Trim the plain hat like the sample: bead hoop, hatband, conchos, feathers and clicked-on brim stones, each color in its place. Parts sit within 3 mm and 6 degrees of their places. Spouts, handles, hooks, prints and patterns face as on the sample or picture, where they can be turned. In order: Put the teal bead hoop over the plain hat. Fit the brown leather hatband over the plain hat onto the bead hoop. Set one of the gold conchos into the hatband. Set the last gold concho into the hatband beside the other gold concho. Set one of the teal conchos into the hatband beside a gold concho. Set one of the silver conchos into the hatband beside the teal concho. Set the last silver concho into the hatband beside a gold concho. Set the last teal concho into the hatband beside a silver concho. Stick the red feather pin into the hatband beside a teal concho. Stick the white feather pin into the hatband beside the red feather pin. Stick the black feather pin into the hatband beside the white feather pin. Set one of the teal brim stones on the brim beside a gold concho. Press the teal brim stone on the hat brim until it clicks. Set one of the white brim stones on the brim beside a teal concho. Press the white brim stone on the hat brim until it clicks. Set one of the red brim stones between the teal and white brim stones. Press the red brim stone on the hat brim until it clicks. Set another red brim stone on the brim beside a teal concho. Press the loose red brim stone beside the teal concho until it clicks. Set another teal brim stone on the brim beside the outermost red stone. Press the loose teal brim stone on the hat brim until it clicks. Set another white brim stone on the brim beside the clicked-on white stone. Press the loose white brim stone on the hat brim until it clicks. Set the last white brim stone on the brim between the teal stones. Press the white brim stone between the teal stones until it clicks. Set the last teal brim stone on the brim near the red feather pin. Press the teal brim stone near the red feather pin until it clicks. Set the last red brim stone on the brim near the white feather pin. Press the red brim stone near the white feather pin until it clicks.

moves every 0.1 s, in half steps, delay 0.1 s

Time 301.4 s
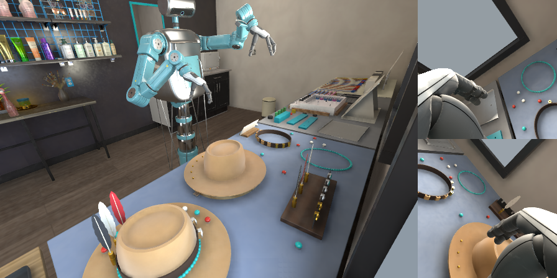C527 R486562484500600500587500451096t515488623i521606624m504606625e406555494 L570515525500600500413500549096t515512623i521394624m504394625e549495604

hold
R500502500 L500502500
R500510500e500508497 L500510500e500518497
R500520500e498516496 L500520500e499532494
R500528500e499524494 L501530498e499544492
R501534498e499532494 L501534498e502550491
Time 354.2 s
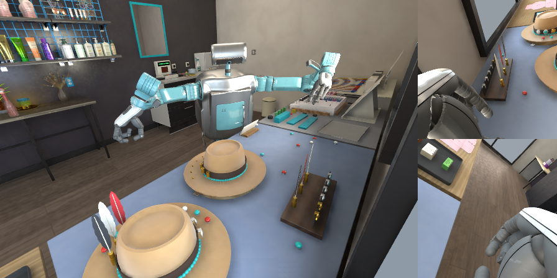C527 R422578406500600499409499458007t517531606i518562607m506543573e427556483 L622568473458591502506500600020t515478624i515429626m506457574e657564555

R478490499500516503500
hold
R497498500500502500500
Rt500499500
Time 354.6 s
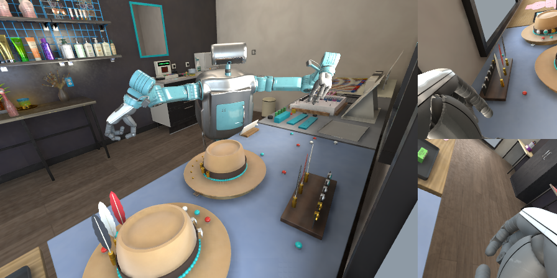C527 R417576406498600500405498470006t518532606i518563608m506543575e430554481 L622568473458591502506500600020t515478624i515429626m506457574e657564555

R500500500
hold
B500498504
B499494511
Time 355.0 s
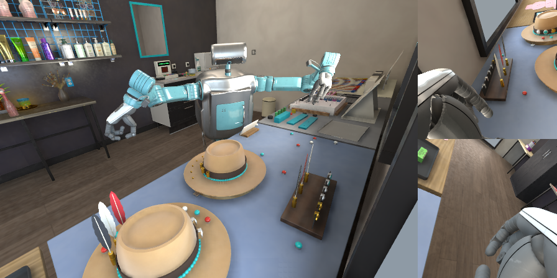C527 R417576406499600500405499470007t518531606i518563608m506543575e430554481 L622568473458591502506500600020t515478624i515429626m506457574e657564555

B498489520
B498484528
B497480535
B497476542
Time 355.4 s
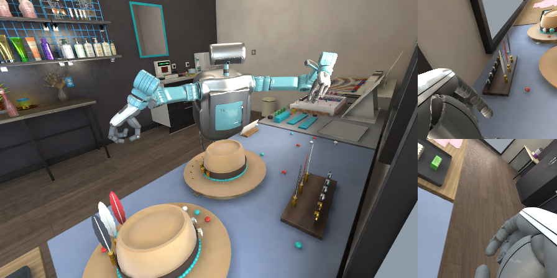C527 R425576398499600500407499463007t518531606i518563608m506543575e432554476 L625568480457591499499500600020t515478624i515429626m506457574e654564562

B497472549
B496469556
B496466562
B496463566
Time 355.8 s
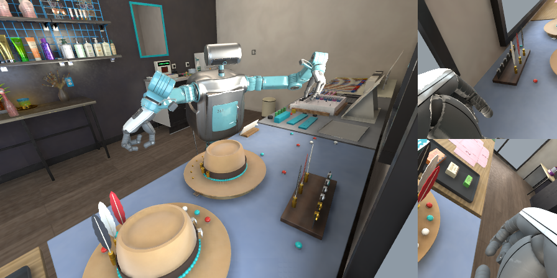C527 R444576383499600500414499449007t518531606i518563608m506543575e438554461 L628568495458591492483500599020t515478624i515429626m506457574e644564581

B496461570
B496459574
B496458577
B496456578
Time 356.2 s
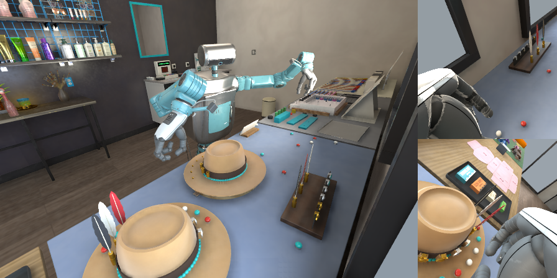C527 R474576367499600500428499431007t518531606i518563608m506543575e451554442 L628568518461591483461501592020t515478624i515429626m506457574e626564604

B496455579
B496455580
B496456580
B496457579
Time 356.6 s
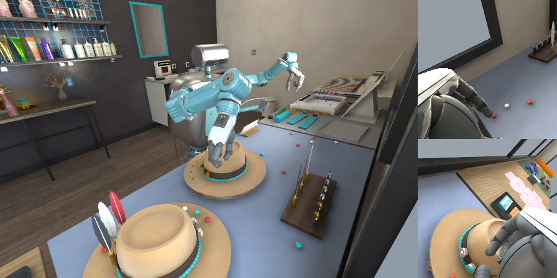C527 R511576357499600499447499415007t518531606i518563608m506543575e469554425 L623568541466591474440501580020t515478624i515429626m506457574e599564624

B496458576
B496459573
B496461570
B496464565
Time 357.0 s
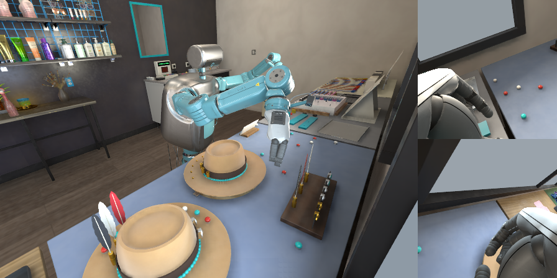C527 R547576357499600499468499405007t518531606i518563608m506543575e491554413 L613568563473591467423501563020t515478624i515429626m506457574e570564638

B496467560
B496470554
B496473548
B497477541
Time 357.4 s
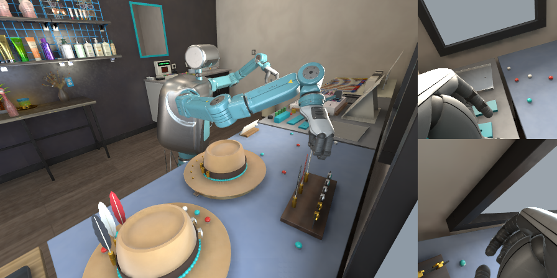C527 R574576362499600499486499401007t518531606i518563608m506543575e510554407 L601568577480591463412501548020t515478624i515429626m506457574e544564643

B498482534
B498486526
B498490518
B499494510
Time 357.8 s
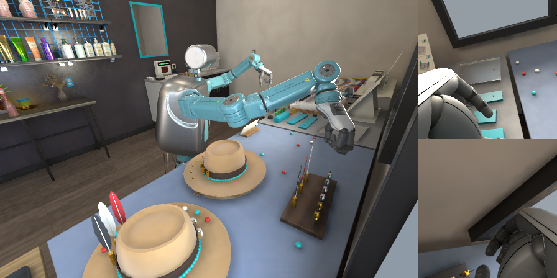C527 R588576368499600499496499400007t518531606i518563608m506543575e521554406 L595568584484590461408500539020t515478624i515429626m506457574e530564644

hold
hold
hold
hold
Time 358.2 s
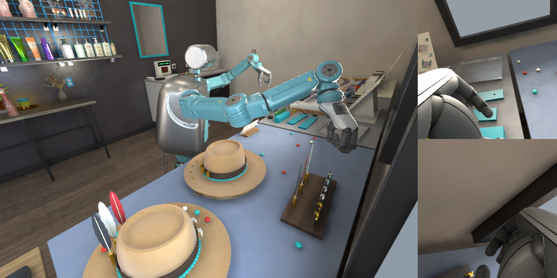C527 R590576368499600499497499400007t518531606i518563608m506543575e523554405 L594568584484591461408500539020t515478624i515429626m506457574e527564643

hold
hold
R495510494500506500500
R488522489500512497500
R482538481501522496500
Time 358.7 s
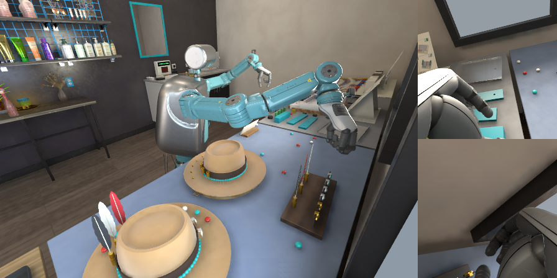C527 R589577367500600499494499400007t518531606i518563608m506543575e523554405 L594568584484591461408500539020t515478624i515429626m506457574e527564644

R475552473501530496500
R467570465499538494500
R461582458499546492500
R458586456499548492500
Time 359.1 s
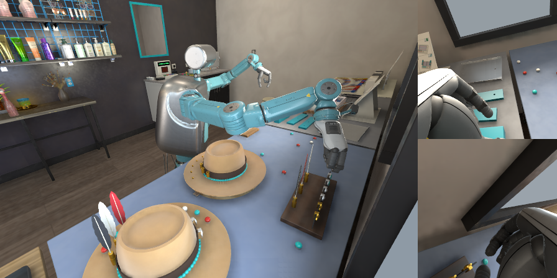C527 R583590361504600498471499404007t518531606i518563608m506543575e520559403 L594568584484591461408500539020t515478624i515429626m506457574e527564643

R460584457498548493500
R465572463498542496500
R472558471498532496500
R480540480498522496500
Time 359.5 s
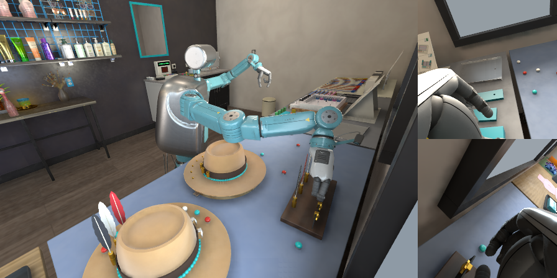C527 R575606352507600495441500419007t518531606i518563608m506543575e519567402 L594568584484591461408500539020t515478624i515429626m506457574e527564643

R487526488500516497500
R495512494
hold
R500500500
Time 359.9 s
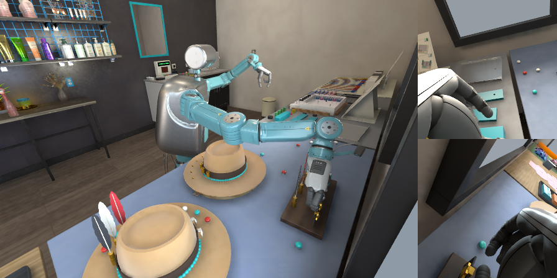C527 R573611350508599494434501425007t518531606i518563608m506543575e519569402 L594568584484591461408500539020t515478624i515429626m506457574e527564643

hold
R500502500
R500514500497500500500
R500528500497502500500
R500534500
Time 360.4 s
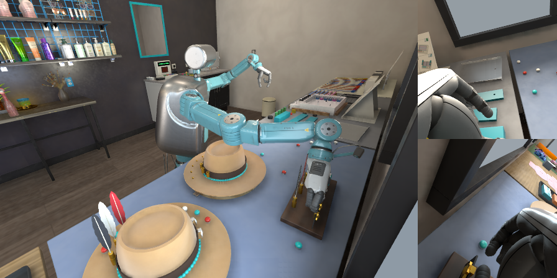C527 R573613350508599493434500425007t518531606i518563608m506543575e519569402 L594568584484591461408500539020t515478624i515429626m506457574e527564643

R500532503
R499524502
R500518500
hold
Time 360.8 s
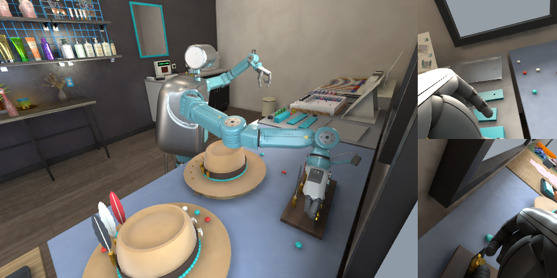C527 R573619350508599493433500426007t518531606i518563608m506543575e519572402 L594568584484591461408500539020t515478624i515429626m506457574e527564643

R500504500
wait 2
Rt500505500i500495500
hold
Ri500495500
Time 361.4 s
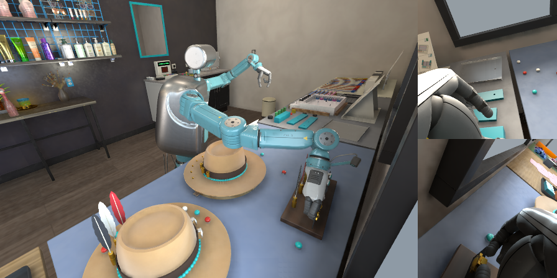C527 R573620350508599493433500426004t518533606i518561608m506543575e519573402 L594568584484591461408500539020t515478624i515429626m506457574e527564643

Ri500495500
Rt500501500
Rt500502500i500501500
Rt500503500
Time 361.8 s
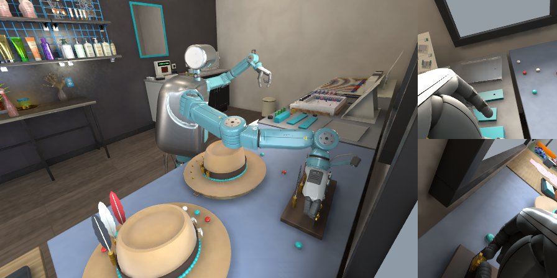C527 R573620350508599493433500426000t518535606i518557608m506543574e519573402 L594568584484591461408500539020t515478624i515429626m506457574e527564643

Rt500503500i500501500
R500502500t500503500
hold
Rt500503500
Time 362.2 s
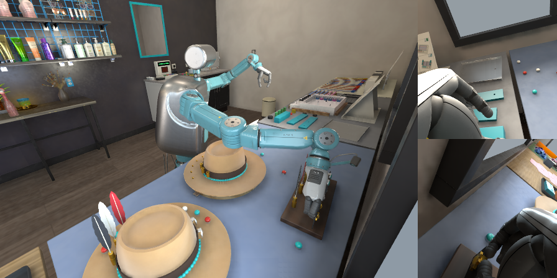C527 R573620350508599493433500425000t517538606i518559608m506543575e519573402 L594568584484591461408500538020t515478624i515429626m506457574e527564644

Rt500503500
hold
Rt500503500
Rt500499500
Rt500501499i500496498m500500499
Rt501502498i501495498m500500497
hold
R500498500i501496498m500500497 L499500494501504498500
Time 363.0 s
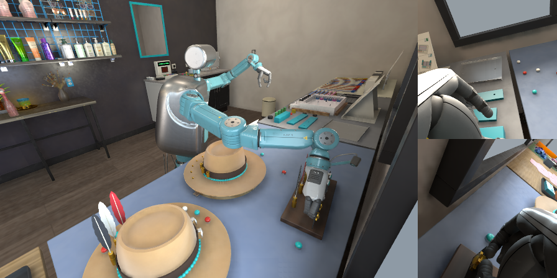C527 R573620350508599493433500426000t517538606i518559608m506543573e519573402 L594568584484591461408500539020t515478624i515429626m506457574e527564643

R500490500t500504498m500500497e501488498 L497502488504508498500
R500484500t500505498i500495498m500500497 L495504476510516497500
R498478499 L491506466515526494500
R500474500t501506497i501495497m500500497 L490510454517534491500
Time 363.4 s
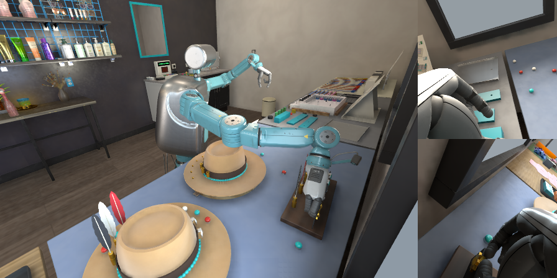C527 R573618350508599493433500426000t518538606i518558608m506543569e519571402 L593568582483592465410500544020t515478624i515429626m506457574e529564642

R501462498 L487512445518542486500
R500444500i501494497m500500497 L483512439521546483500
R500420500 L482512438520546480500
R500398500m500500497 L482512438519548479500
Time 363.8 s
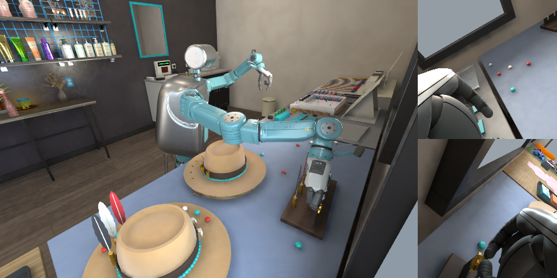C527 R573610350508599493433500426000t518538606i518558608m506543566e519568402 L590571571484597483427500568020t515478624i515429626m506457574e535564636

R502384501 L482514438516548479500
R500382507500496500500 L482514441514546478500
R499390517500492500500m500502499 L483512447511542478500
R501402526498486499500e488444499 L484510452509538479500
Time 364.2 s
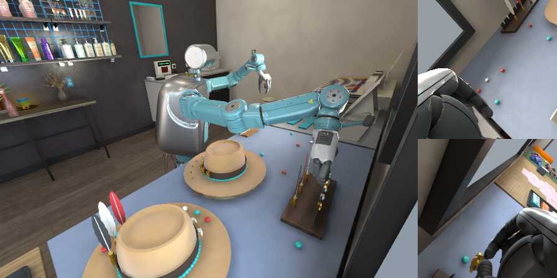C527 R573586351509599493434501425000t518538606i518558608m506543563e522557404 L587574559497600499455500589020t515478624i515429626m506457574e541564629

R503434535498482499500e467442485 L486510462505530484500
R498466539500480500500e454456478 L489508472502522487500e505506494
R497482540502478501500e459474479 L491506476501520488500e505500494
R499482542502476501500e467478485 L493504477503520490500
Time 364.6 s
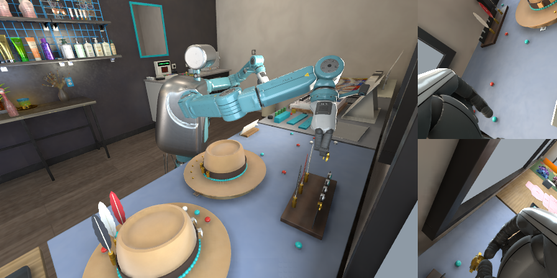C527 R573571358510599493444500417000t518538606i518558608m506545563e516546402 L584576551511599502477500597020t515478624i515429626m506457574e544565625

R501484551500472500500e462486484 L491506473502524487500
R501492574501460498500e454494478 L486510459502534481500
R500502596501450498500e451504475 L480514447501542476500
R500514603501444498500e457512477 L480516444498546473500
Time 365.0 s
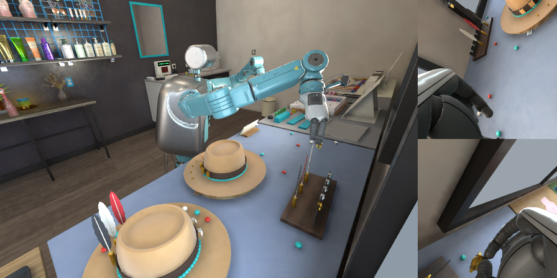C527 R573568370511599496464500407000t518538606i518558608m506545563e508543398 L582577544522598501496500600020t515478624i515429626m506457574e546566622

R501520604501444498500 L481516445495548474500
R503520605501444498500 L481514445492548474500
R503520605501442498500 L481514445492546474500
R501520604501442498500 L482516448489546474500
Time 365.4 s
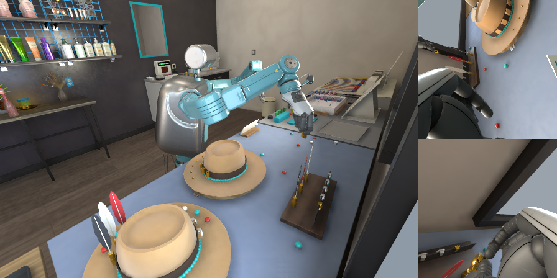C527 R574571392513599500504500400000t518538606i518558608m506545563e500546394 L579580532539591487530500595020t515478624i515429626m506457574e548571617

R502522602503444500500 L483516449485546476500
R504522604503444500500e496498499 L484516448484548478500
R506520605504442498500 L486516449484548478500
R503520605504442498500 L486516449482546481500
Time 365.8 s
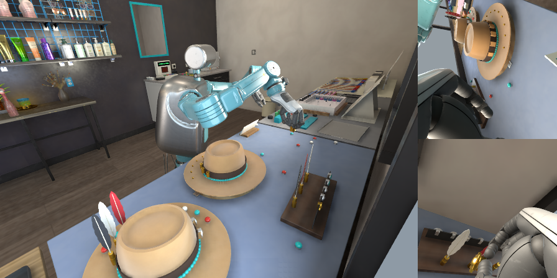C527 R574576414512599506544500410000t518538606i518558608m506545563e498548393 L575583520546581464561500579020t515478624i515429626m506457574e549578612

R503520605503442500500 L486516452481544483500
R506520605502442497500 L490514457481538485500
R506520605504444498500 L493512467486530489500
R506520605504444498500 L494508475490522493500
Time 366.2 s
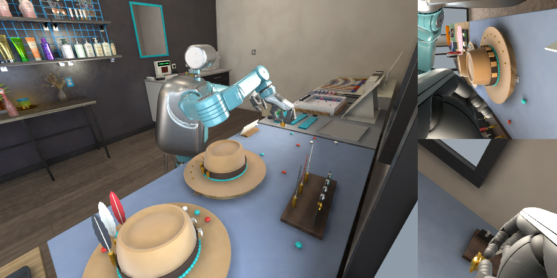C527 R574581437510599512577500436000t518538606i518558608m506545563e501548394 L572586508540569440583500556020t515478624i515429626m506457574e550585604

R506520608503442500500 L497504485494514495500
R504520606503442500500
R504520606503442500500
R506520605504444498500e542494524
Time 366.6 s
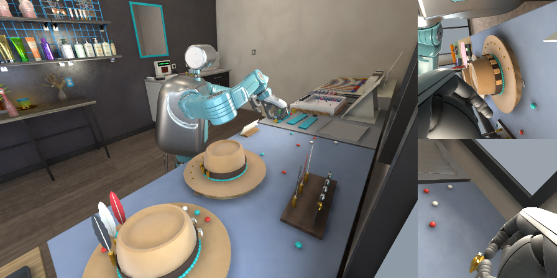C527 R575585459503599516596501473000t518538606i518558608m506545563e508547397 L571587504535564432589500546020t515478624i515429626m506457574e550588601

R507520603506444499500
R506520600504446501500
R505518592503450500500
R505514576503458500500
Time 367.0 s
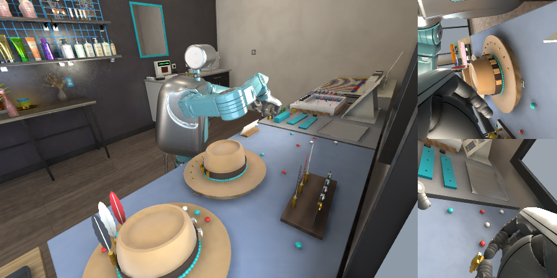C527 R575590481496598518599501514000t518538606i518558608m506545563e518547404 L571587505536564432589500546020t515478624i515429626m506457574e550588601

R504510558503468500500
R501508541503480500500e523498523
R502504527501488498500
R502502511501494498500
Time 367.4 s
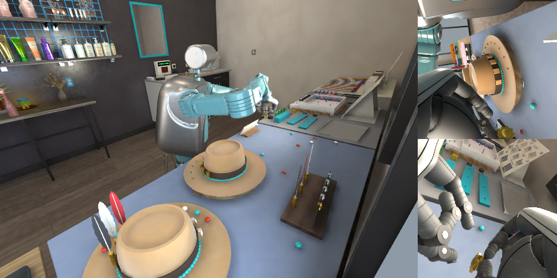C527 R575592494492598518593501538000t518538606i518558608m506545563e526547410 L571587505536564432589500546020t515478624i515429626m506457574e550588601

hold
hold
hold
L502508494500498503500
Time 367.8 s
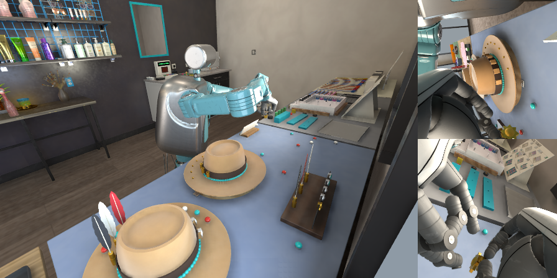C527 R576592496492598518592500540000t518538606i518558608m506545563e527547410 L571587504535564432589500546020t515478624i515429626m506457574e550588601

L507516488
L512522481502498504500
L511522478501498506500
L509518482
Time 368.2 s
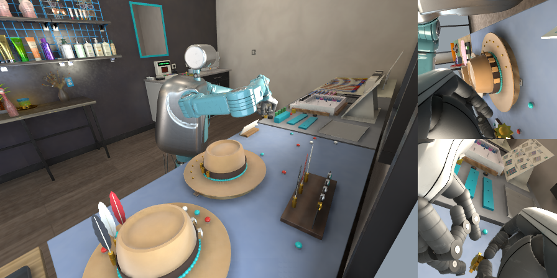C527 R576592496492598518592500540000t518538606i518558608m506545563e527547410 L572590502535566433588501547020t515478624i515429626m506457574e550589599

L508514486
L504508491
hold
hold
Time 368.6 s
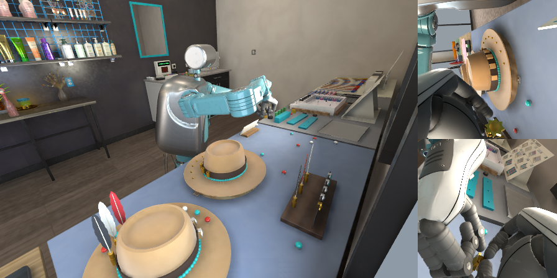C527 R576592496492598518592500540000t518538606i518558608m506545563e527547410 L574593499534566433588503548020t515478624i515429626m506457574e550590596

hold
Lt500495500i500506500
hold
Lt500495500i500507500
Lt500496500i500507500
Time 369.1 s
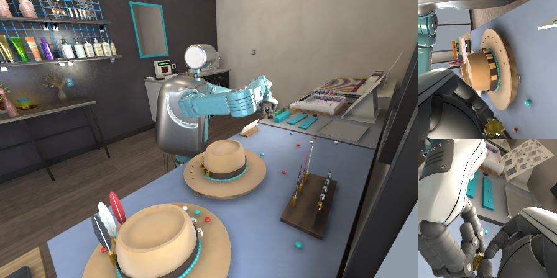C527 R576592496492598518592500540000t518538606i518558608m506545563e527547410 L574593499534566433588503548014t515474624i515434626m506457574e550590596

Lt500496500i500505500
Lt500497499i500505498
Lt501491497i502511496m500500498
Lt502486496i503516495m500500497
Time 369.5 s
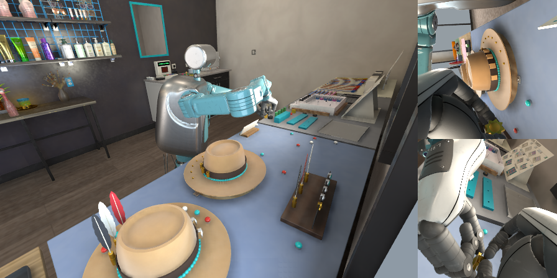C527 R576592496492598518592500540000t518538606i518558608m506545563e527547410 L574593499534566433588503548011t515472624i515436626m506457574e550590596

Lt502485496i503516495m500500497
Lt501485496m500500497
Lm500500497
Lm500500497
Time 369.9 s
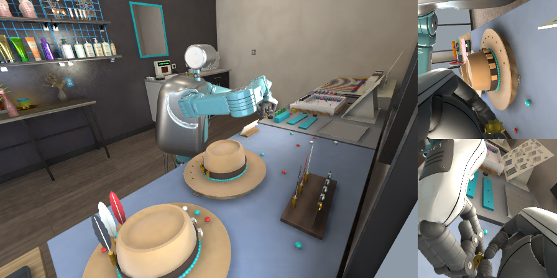C527 R576592496492598518592500540000t518538606i518558608m506545563e527547410 L574593499534566433588503548010t515472624i516437626m506456570e550590596

Lm500500497
Rt500503498i500497498
Rt499500500i500499500 Lt502485496m500500497
Rt500499500i500501500
Rt500498500i500502500 Lm500500497
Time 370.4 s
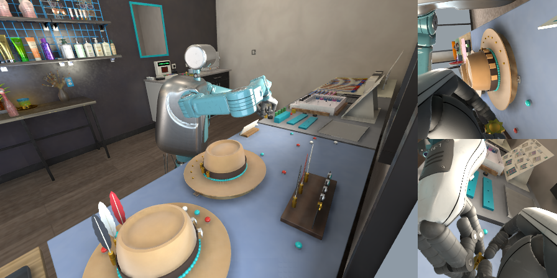C527 R576592496492598518592500540000t518538606i518558608m506545563e527547410 L574593499534566433588503548010t515472624i516437626m506456566e550590596

Rt501497500i500503500
Rt500494501i499505500m500499503
Ri500503500m500498507 Lm500499499
Rt500496500m500498507
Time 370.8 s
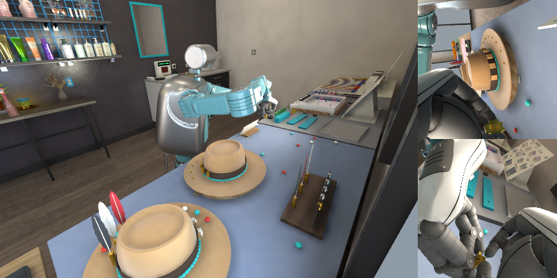C527 R576592496492598518592500540004t518535607i518562608m506545563e527547410 L574593499534566433588503548010t515472624i516437626m506456564e550590596

Rm500500507
Rm500500505
R501492498 L495496506
R502478497 L488488513501500498500
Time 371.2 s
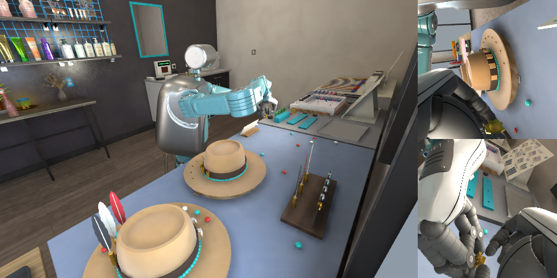C527 R576592496492598518592500540007t518531607i518563608m506543572e527547410 L574593499534566433588503548010t515472624i516437626m506455563e550590596

R496468489501498506500 L472490507501504496500e501492516
R481466478502492511500 L452506486504508491500
R464478468504486518500 L436526469505512486500
R447500460505480526500 L422536453505516484500
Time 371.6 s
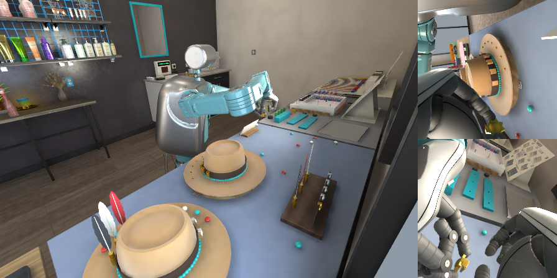C527 R574587493487598518591504542007t518531607i518563608m506543574e525546409 L568592500535566433589499545010t515472624i516437626m506455563e550589598

R442516461504478531500 L422538453505518484500
R447518464502482527500 L431534458504516485500
R458514473501486521500 L447528467504512488500
R472510481501490516500 L464520478502508491500
